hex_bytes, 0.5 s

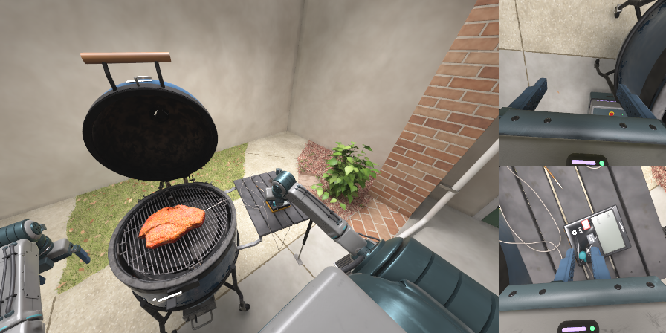R 120 602 551, -4 92 38, 100 0 8, 24. L -650 637 266, 0 100 0, 83 0 56, 110. Camera 656, 0 58 81, 100 0 0

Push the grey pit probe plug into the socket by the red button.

AE791E7627BC856898AFD8007FF800800800800000
